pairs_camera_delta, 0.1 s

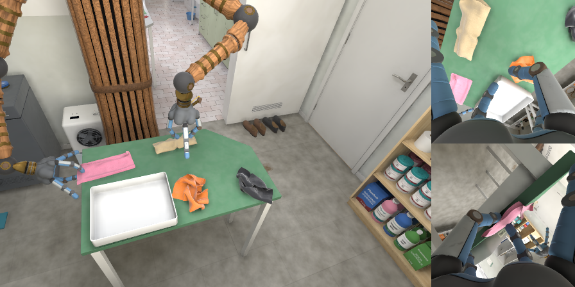R -674 149 1205, 77 20 61, 54 -70 -46, 21, tips 0 -20 179, 146 0 157, 0 21 179, -140 0 163. L -148 -38 1141, -9 70 71, 98 -6 19, 40, tips 0 30 179, 146 0 157, 0 -30 179, -146 0 157. Base. Camera 1860, 9 -70 -70

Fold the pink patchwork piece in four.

R: position x=-2 y=-1 z=-2 grip=-9 thumb thumb_x=+0 thumb_y=+5 thumb_z=+0 index index_x=+0 index_y=+0 index_z=+0 middle middle_x=+0 middle_y=-6 middle_z=+0 ring ring_x=-6 ring_y=+0 ring_z=-6 | L: position x=+0 y=+0 z=+0 thumb thumb_x=+0 thumb_y=+0 thumb_z=+0 index index_x=+0 index_y=+0 index_z=+0 middle middle_x=+0 middle_y=+0 middle_z=+0 ring ring_x=+1 ring_y=+0 ring_z=+1
